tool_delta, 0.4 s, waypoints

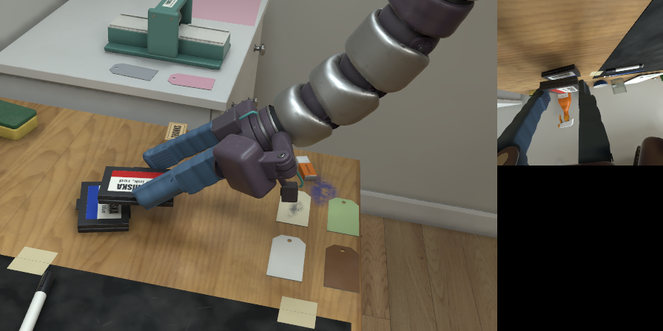R -87 496 636, -81 59 -4, 4 -2 -100, 71. Camera 573, 6 56 83, 99 -11 0

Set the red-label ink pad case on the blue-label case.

R482476548489499491487
